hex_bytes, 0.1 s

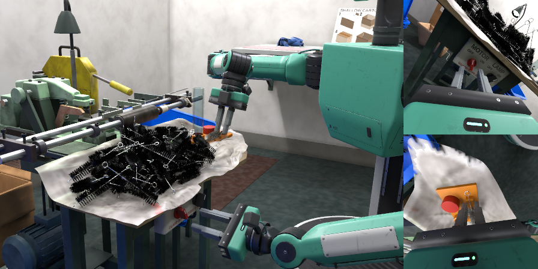R 66 328 1221, -23 94 -25, 87 8 -48, 16. L 6 434 828, -86 0 50, 44 -50 75, 32. Base. Camera 1030, 0 27 96, 100 -2 0

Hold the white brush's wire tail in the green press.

80280480C800800800DB5800800800800800800B66800800800
